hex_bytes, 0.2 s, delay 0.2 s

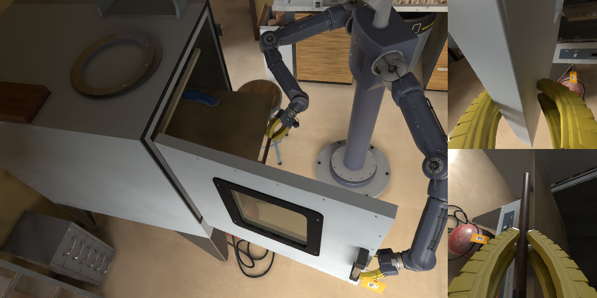R -53 1448 1010, -72 39 -57, -57 -80 17, 9. L 231 1464 358, -95 32 3, 3 1 100, 52. Camera 2451, -17 82 55, 98 20 0

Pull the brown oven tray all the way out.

96967F6CA8237F3828FD9800800800800800800C80
